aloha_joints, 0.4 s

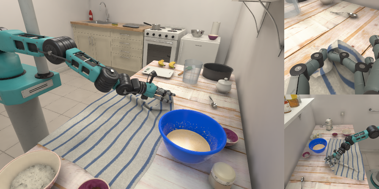R joints -94 84 40 -41 -7 69, -237 786 84, -70 64 -32, 68 73 -2, 0, tips 0 -12 123, 19 62 123, 0 1 116, -19 61 123. Camera 470 960 461, -81 -34 -48, -41 91 5
[-1.647, 1.457, 0.698, -0.707, -0.115, 1.201, 0.00, 0.000, -0.012, 0.123, 0.019, 0.062, 0.123, 0.000, 0.001, 0.116, -0.019, 0.061, 0.123]

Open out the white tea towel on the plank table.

[-1.639, 1.170, 1.002, -0.579, -0.037, 1.180, 0.00, 0.000, -0.008, 0.122, 0.019, 0.062, 0.123, 0.000, -0.007, 0.112, -0.019, 0.061, 0.123]
